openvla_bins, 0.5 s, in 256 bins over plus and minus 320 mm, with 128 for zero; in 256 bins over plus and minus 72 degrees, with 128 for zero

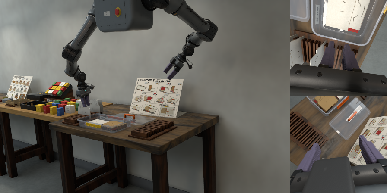R 150 -147 2060, -61 73 29, -17 -48 86, 94. L -421 58 2221, 15 94 30, -62 33 -71, 22. Base. Camera 1398, -6 -98 -19

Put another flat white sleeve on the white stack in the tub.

128 128 128 128 128 128 255 113 112 170 114 126 139 61 128 128 128
